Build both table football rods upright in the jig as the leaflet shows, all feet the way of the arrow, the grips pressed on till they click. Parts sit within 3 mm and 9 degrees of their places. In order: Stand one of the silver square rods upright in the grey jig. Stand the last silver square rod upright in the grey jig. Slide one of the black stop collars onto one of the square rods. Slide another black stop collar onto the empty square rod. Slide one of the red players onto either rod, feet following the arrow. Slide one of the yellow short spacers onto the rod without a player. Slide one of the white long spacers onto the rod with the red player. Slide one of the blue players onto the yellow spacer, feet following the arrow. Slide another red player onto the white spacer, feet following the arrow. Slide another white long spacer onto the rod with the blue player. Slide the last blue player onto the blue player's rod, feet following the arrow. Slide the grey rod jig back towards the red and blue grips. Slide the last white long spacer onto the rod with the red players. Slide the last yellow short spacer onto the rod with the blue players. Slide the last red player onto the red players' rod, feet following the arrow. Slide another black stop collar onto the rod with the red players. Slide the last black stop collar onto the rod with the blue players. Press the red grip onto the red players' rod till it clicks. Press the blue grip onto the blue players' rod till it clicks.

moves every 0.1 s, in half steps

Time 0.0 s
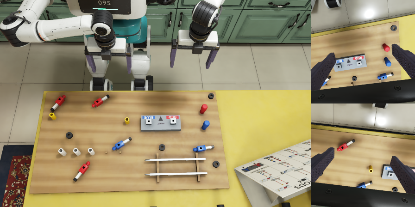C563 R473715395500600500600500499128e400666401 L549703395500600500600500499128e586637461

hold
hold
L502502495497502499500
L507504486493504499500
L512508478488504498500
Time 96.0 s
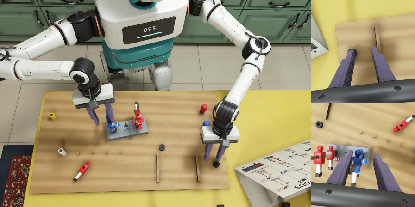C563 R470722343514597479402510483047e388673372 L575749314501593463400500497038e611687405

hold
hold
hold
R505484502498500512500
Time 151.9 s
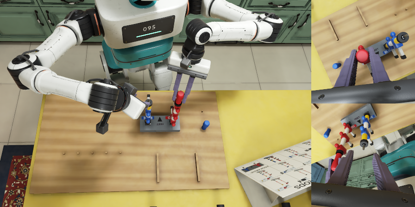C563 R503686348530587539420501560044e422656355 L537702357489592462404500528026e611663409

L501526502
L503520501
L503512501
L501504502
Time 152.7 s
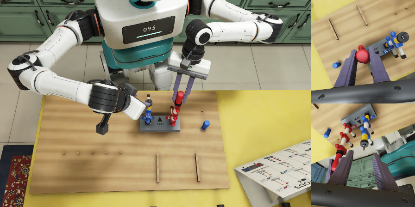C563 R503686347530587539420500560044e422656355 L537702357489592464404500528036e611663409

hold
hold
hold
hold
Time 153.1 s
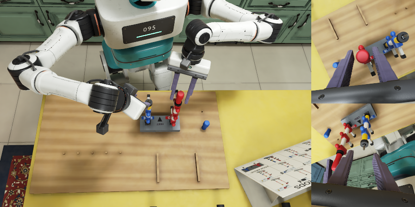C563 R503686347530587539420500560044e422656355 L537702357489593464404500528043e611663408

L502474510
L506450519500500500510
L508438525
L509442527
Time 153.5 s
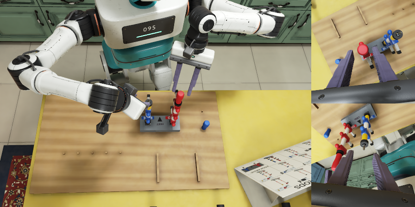C563 R503686347530587539420500560044e422656355 L538691361489593464404500528046e611658410

L515466526500502500500
L527496528500504500500
L546526527498508501500
L560550525500510500500
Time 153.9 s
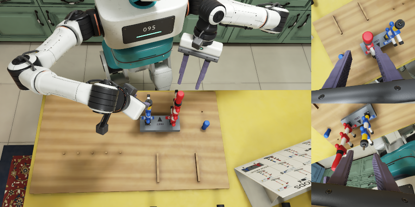C563 R503686347530587539420500560044e422656355 L546693367487592463405500532053e617660416

L566568518502508499500
L566578507502506499500
L563584496502506499500
L560588488504504498500
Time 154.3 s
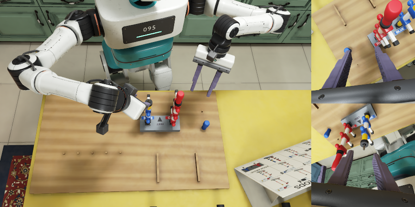C563 R503686347530587539420500560044e422656355 L559707368486592465407500537053e628673428

L553590481e520540539
L547592476504498498500e515536531
L539594473
L532596472502494499500
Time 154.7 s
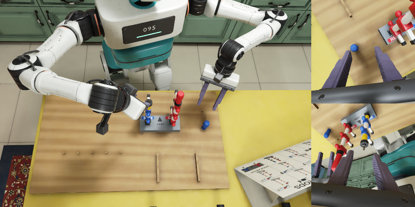C563 R503686347530587539420500560044e422657355 L570731363487594468407499536053e632683435

L526596468499492498500
L522592465496490500500
L519576466496490500500
L514554471496490502500
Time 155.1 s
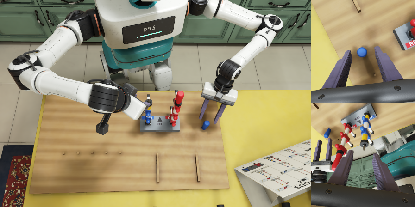C563 R503686347530587539420500560044e422656355 L574749356489593466405500530053e631691435

L505528481
hold
L500500500497500499500
hold
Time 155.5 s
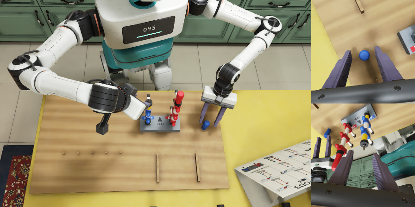C563 R503686347530587539420500560044e422656355 L575751354490593464404500528053e631693435

L500500500
L499502498500500500488
L499516498
L498532501
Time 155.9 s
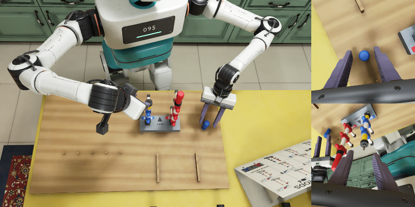C563 R503686347530587539420500560044e422656355 L575754354490593464404500528041e631693435

L498544501
L500548500
L501540502
L500526500
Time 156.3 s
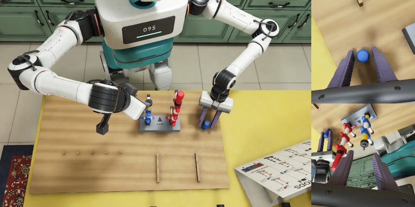C563 R503686347530587539420500560044e422656355 L575763354489593464404500528041e630697435

L500512500
hold
hold
L500500500500500500460
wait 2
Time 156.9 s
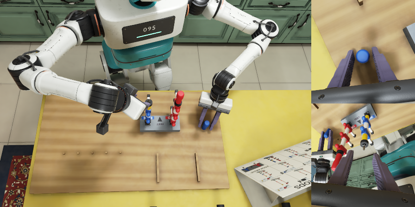C563 R503686347530587539420500560044e422656355 L575764354490593464404500528041e630698436

hold
hold
hold
L500496500
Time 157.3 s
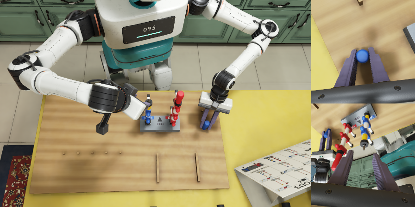C563 R503686347530587539420500560044e422656355 L575764354490593464404500528026e630698436

L500470500e501484497
L500444500e503472497
L502432499e502468495
L500436500
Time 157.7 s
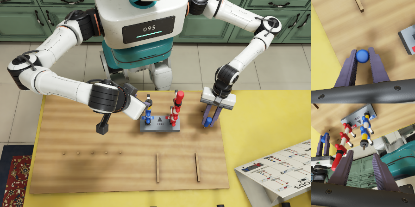C563 R503686347530587539420500560044e422656355 L575752354490593464404500528026e631693435

L500460500
hold
hold
hold
R493504479 L492474501
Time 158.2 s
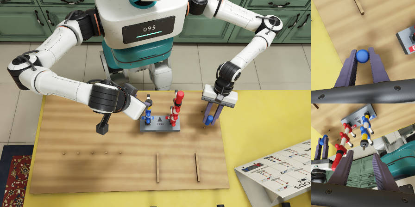C563 R503686347530587539420500560044e422656355 L575749354490593464404500528026e631691435

R488510460502500499500 L484444502498500501500
R485514452504502498500 L479418502496498502500
R486512456504502498500 L475404502496498502500
R491506473 L471398503496498502500
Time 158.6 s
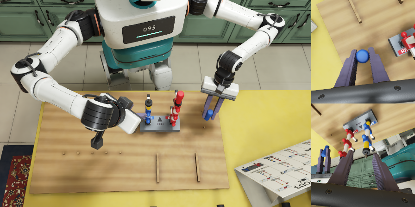C563 R500689338531586541421500561044e424658353 L570732354489592461404500527026e630686432

L468398502496498502500
L468398500496498502500e483450470
L468398500496498502500e481448471
L467398498496498502500e476446469
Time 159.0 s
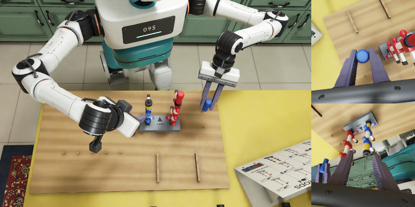C563 R500689337531586541421500561044e424659353 L563710355489590458403500526026e627675426

L464400497496498502500
L457402496496498500500
L449406497496500500500
L438418497
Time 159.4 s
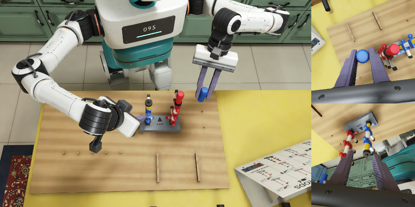C563 R500689337531586541421500561044e424659353 L554688354489589456403500525026e619663418

L428434499
L414460501500500500500
L402484504504502500500
L398506503506502500500
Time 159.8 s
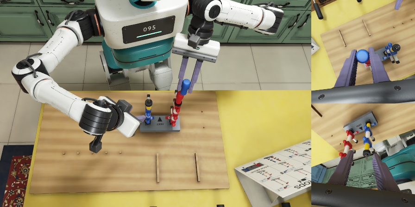C563 R500689337531586541421500561044e424659353 L536678355489590457403500525026e605653408

L398524505506504500500
L404542507508504499500
L414552507508504499500
L440556505
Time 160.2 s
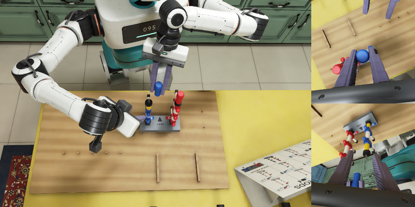C563 R500689337531586541421500561044e424659353 L515686356490592463404500527026e590651399

L464554502503502501500
L484544502
L496530500
L500522500
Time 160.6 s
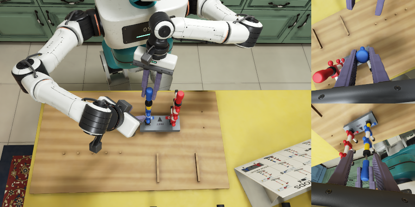C563 R500689337531586541421500561044e424659353 L510696357489593464404500528026e587655396

L501520502
L500512500
L502504499
hold
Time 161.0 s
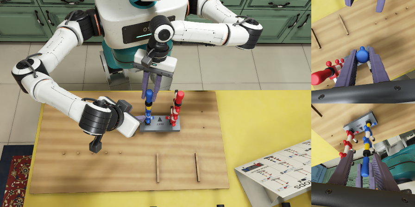C563 R500689337531586541421500561044e424659353 L510699357489593464404499528026e588656396

hold
hold
L500506500
L500512500
L500516500
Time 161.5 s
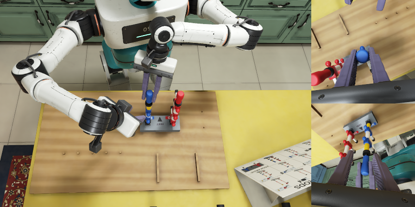C563 R500689337531586541421500561044e424659353 L510701357489593464404500528026e588657395

L500516500
L500516500
L500516500
L500524500
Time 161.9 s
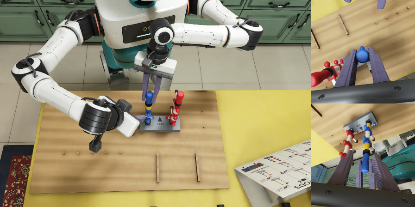C563 R500689337531586541421500561044e424658353 L510702357489592463404499528026e589658395

L500530500
hold
hold
hold
L501520502
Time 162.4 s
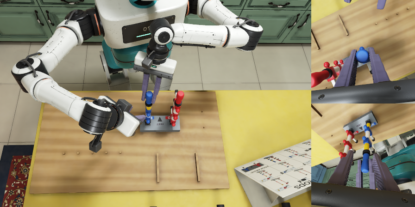C563 R500689337531586541421500561044e424659353 L509702357488592462404499528026e589658395

L501514502
R501500497 L501506502
L501500502504500498517
L501498502
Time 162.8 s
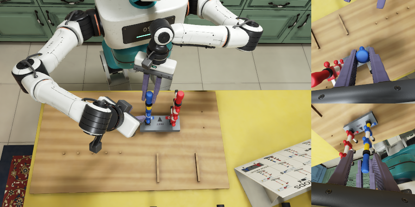C563 R500689337531586541421500561044e424659353 L510702357489592463404499528026e589658395

hold
hold
hold
hold
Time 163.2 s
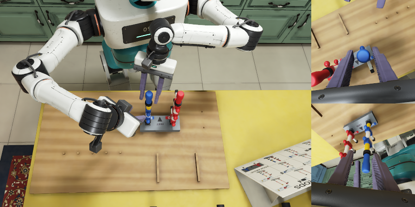C563 R500689337531586541421500561044e424658353 L510702357489593464404500528043e589658395

hold
hold
L503480507
L504458516
L508436525
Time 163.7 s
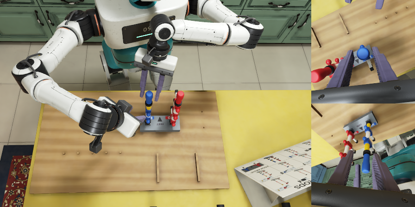C563 R500689337531586541421500561044e424659353 L510698358489593464404500528043e589655396

L510424530500504500500
L513420536504516498500
L517422541506528498500e515460531
L519428542507534497500e520456537
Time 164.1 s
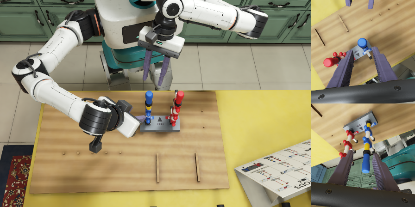C563 R500689337531586541421500561044e424659353 L513681366486593467408500539043e591647401

L518434538505534496500e514460535
L515446531505528496500e508466531
L511460521504520498500e504476520
L506480510502510499500
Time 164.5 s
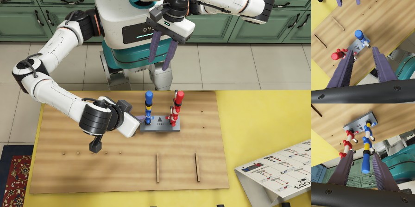C563 R500689337531586541421500561044e424659353 L516668373482595474418500558043e593640408

hold
hold
hold
L500500500
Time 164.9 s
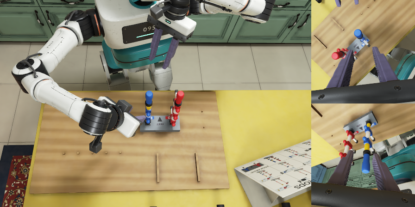C563 R500689337531586541421500561044e424659353 L517668373481595474419500559043e593639408

hold
hold
hold
hold
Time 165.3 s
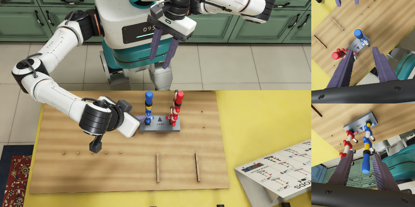C563 R500689337531586541421500561044e424659353 L517668373482595474419500558043e593639408

done
